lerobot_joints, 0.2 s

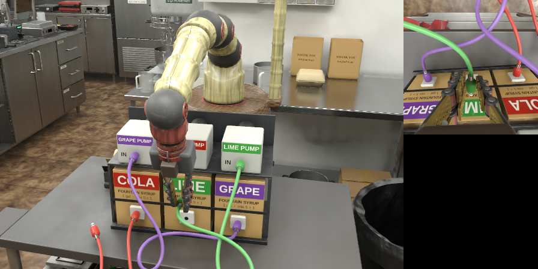R joints -6 62 7 39 0 91 0, 768 75 158, -34 -3 -94, 9 -100 0, 20. Torso joints 293. Base. Camera 1619 381 697, -89 -26 -38, -29 96 0
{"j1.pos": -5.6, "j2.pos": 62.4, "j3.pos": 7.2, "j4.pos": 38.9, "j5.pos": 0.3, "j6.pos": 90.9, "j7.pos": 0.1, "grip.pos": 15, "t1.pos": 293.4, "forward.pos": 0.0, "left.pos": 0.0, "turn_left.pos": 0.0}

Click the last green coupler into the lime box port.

{"j1.pos": -5.6, "j2.pos": 65.3, "j3.pos": 8.1, "j4.pos": 38.0, "j5.pos": 0.0, "j6.pos": 88.2, "j7.pos": -0.4, "grip.pos": 0, "t1.pos": 293.4, "forward.pos": 0.1, "left.pos": -0.3, "turn_left.pos": 0.0}
